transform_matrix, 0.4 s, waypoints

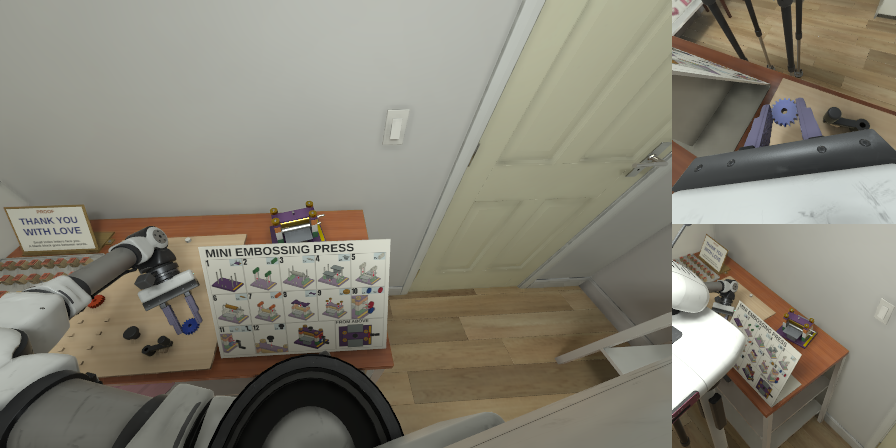R 550 275 77, -72 -26 -65, -38 92 6, 33. Base. Head -15 46. Camera 248 -21 654, 67 -18 -72, -26 -97 0
matrix: -0.582 -0.382 -0.718 0.550 -0.290 0.922 -0.255 0.275 0.760 0.060 -0.648 0.077; gripper: 0.033
base: 0.000 0.000 0.000
head: -0.263 0.802

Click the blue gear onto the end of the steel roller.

matrix: -0.611 -0.475 -0.634 0.645 -0.525 0.842 -0.125 0.278 0.593 0.257 -0.763 0.196; gripper: 0.022
head: -0.261 0.803
